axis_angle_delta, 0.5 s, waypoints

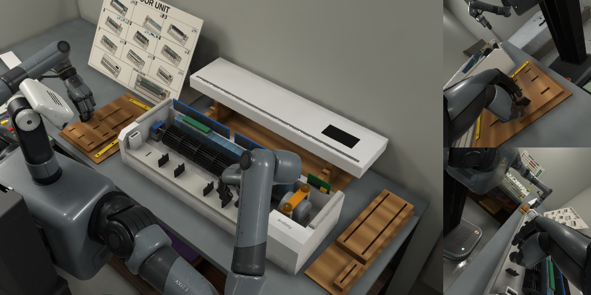R 309 -342 226, 2 7 -100, 11 99 8, 15, tips 16 31 123, 25 63 125, 6 62 124, -13 40 67. L 510 395 57, -1 -12 -99, 24 96 -12, 20, tips 17 -29 123, 25 -65 124, 6 -65 124, -13 -40 66. Base. Camera -378 -718 1165, 62 37 -69, 51 -86 0

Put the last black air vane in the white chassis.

right position: 0.0 0.0 0.0; gripper: 1.5; thumb: 0.0 -0.1 0.0; index: 0.0 0.0 0.0; middle: 0.0 0.1 0.0; ring: 0.0 0.0 0.0
left position: 0.0 0.0 -0.2; rotation: 0.60 -0.59 0.54 0.1; gripper: 1.7; thumb: 0.0 -0.2 0.0; index: 0.0 0.2 0.0; middle: 0.0 0.4 0.0; ring: 0.0 0.0 0.0
